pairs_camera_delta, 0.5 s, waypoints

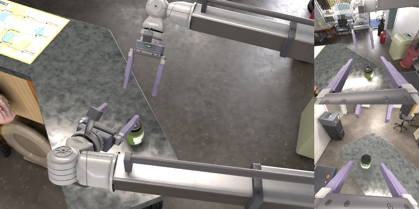R -50 -48 962, -23 96 17, -95 -25 16, 80. L -97 24 831, 35 -40 84, 91 34 -22, 80. Camera 2016, 2 -59 -81

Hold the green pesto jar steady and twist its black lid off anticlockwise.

R: position x=-3 y=+76 z=+104 | L: position x=-3 y=+75 z=+104
